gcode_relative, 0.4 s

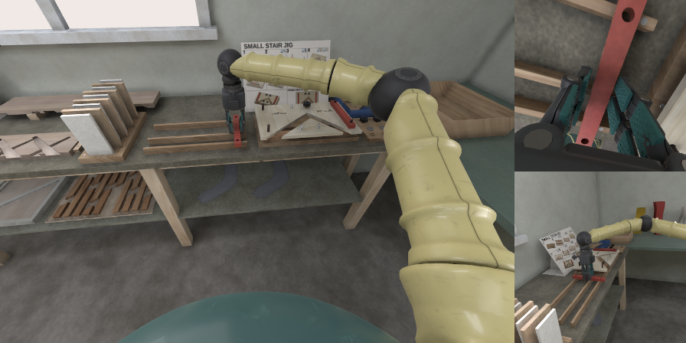R 846 53 43, 0 0 -100, 7 -100 0, 33. Base. Head -2 45. Camera 132 -3 494, 71 -3 -71, -4 -100 0

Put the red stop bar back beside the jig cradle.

G91 G1 X0.2 Y-0.2 Z-1.8 A0.0 B0.0 C0.0 S17.5
